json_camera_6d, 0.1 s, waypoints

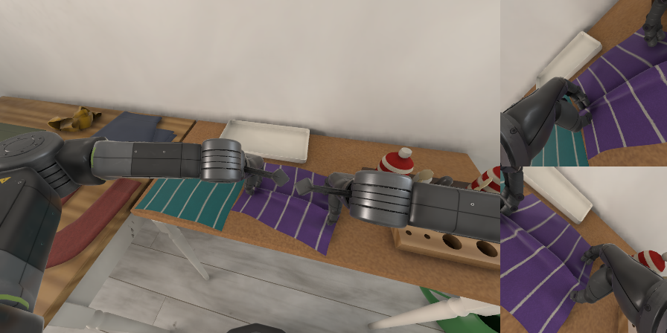R 199 97 497, 4 67 74, 23 -73 65, 69, tips 15 5 125, 24 89 125, 7 89 126, -10 40 66, -21 39 60. L 10 55 549, 5 68 73, -35 70 -63, 12, tips 15 -29 123, 23 -56 123, 6 -56 123, -10 -40 64, -21 -39 58. Base. Head 12 36. Camera 453, -4 -68 -73
{"right": {"position": [0.199, 0.097, 0.497], "rotation": [-0.973, -0.145, 0.180, 0.228, -0.727, 0.648], "gripper": 0.069, "thumb": [0.015, 0.005, 0.125], "index": [0.024, 0.089, 0.125], "middle": [0.007, 0.089, 0.126], "ring": [-0.010, 0.040, 0.066], "little": [-0.021, 0.039, 0.060]}, "left": {"position": [0.010, 0.055, 0.549], "rotation": [0.936, 0.227, -0.270, -0.349, 0.698, -0.625], "gripper": 0.012, "thumb": [0.015, -0.029, 0.123], "index": [0.023, -0.056, 0.123], "middle": [0.006, -0.056, 0.123], "ring": [-0.010, -0.040, 0.064], "little": [-0.021, -0.039, 0.058]}, "base": [0.000, 0.000, 0.000], "head": [0.202, 0.621]}

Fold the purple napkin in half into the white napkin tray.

{"right": {"position": [0.199, 0.100, 0.500], "rotation": [-0.975, -0.134, 0.175, 0.217, -0.721, 0.658], "gripper": 0.054, "thumb": [0.015, 0.010, 0.125], "index": [0.024, 0.089, 0.125], "middle": [0.006, 0.089, 0.125], "ring": [-0.010, 0.040, 0.065], "little": [-0.021, 0.039, 0.060]}, "left": {"position": [0.010, 0.055, 0.551], "rotation": [0.933, 0.236, -0.274, -0.359, 0.690, -0.628], "gripper": 0.000, "thumb": [0.018, -0.051, 0.115], "index": [0.021, -0.047, 0.121], "middle": [0.005, -0.048, 0.120], "ring": [-0.010, -0.040, 0.063], "little": [-0.021, -0.039, 0.057]}, "base": [-0.001, 0.000, 0.000], "head": [0.200, 0.620]}
